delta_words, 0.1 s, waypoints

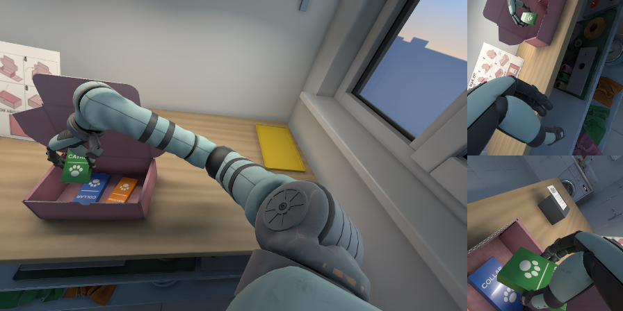R -323 390 331, -4 100 9, -99 -3 -10, 49, tips 13 8 104, 18 70 105, 4 70 105. L -569 359 -128, -23 97 7, -26 1 -97, 27, tips 12 -20 105, 18 -60 105, 4 -60 105. Base. Head -59 37. Camera 1316, 11 66 74, 99 -17 0

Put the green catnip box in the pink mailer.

R right 1 down 51 near 4 tipnear 13 cw 11 close 14t501515499i500489499m500495499 L right 0 tipaway 0 open 1t500499500i500500500m500500500 B500500501 E502500
